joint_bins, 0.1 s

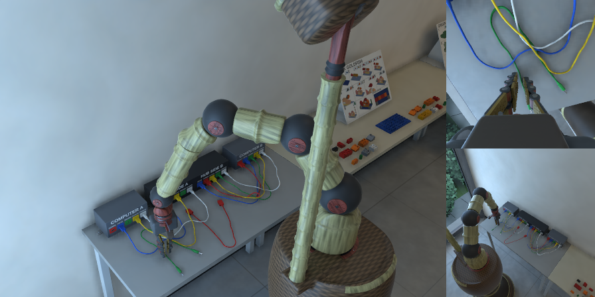R joints -38 37 41 78 0 23 49, 482 358 36, 1 0 -100, -18 -98 0, 13. Torso joints 344. Base. Camera -592 879 1423, 65 -46 -61, -57 -82 3

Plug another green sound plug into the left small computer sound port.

128 127 128 129 128 128 113 26 128 128 128 128
